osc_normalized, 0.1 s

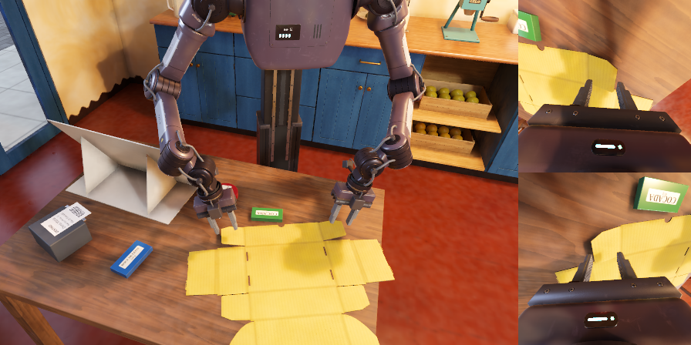R 356 -232 56, 8 24 -97, 3 97 25, 45. L 365 113 56, 6 -24 -97, 3 97 -24, 45. Base. Camera 1071 -226 844, -77 10 -63, 12 99 1

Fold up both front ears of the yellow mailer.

[0.000, 0.000, -0.056, 0.026, 0.008, 0.001, 0.18, 0.001, 0.000, -0.054, -0.026, 0.006, -0.008, 0.18, 0.000, 0.000, 0.000]
